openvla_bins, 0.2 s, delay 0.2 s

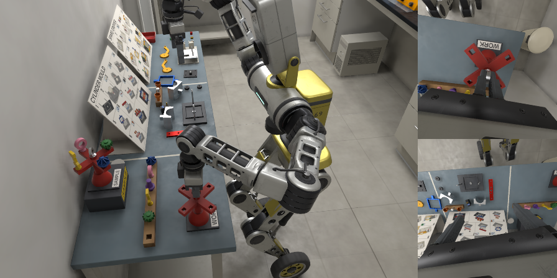R -110 -307 1168, 4 74 67, 26 64 -72, 110. L -37 156 982, 4 74 67, 1 67 -74, 8. Base. Camera 915, -4 -74 -67

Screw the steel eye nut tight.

128 128 128 128 128 128 255 128 128 127 128 131 129 83 128 128 128
